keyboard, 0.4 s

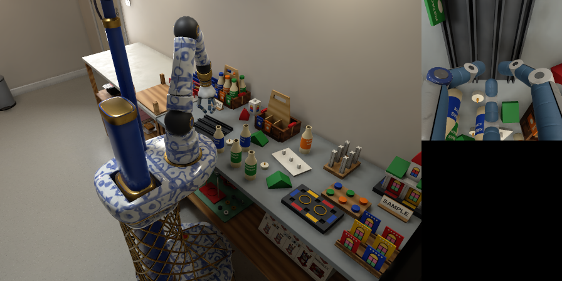R -44 825 1357, 5 100 2, 95 -5 32, 20, tips 0 -18 146, 15 9 146, -16 9 147. Base. Camera 947, -2 60 80, 100 4 0

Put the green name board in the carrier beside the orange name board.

> a67 f5 s7 k1 q16 j2
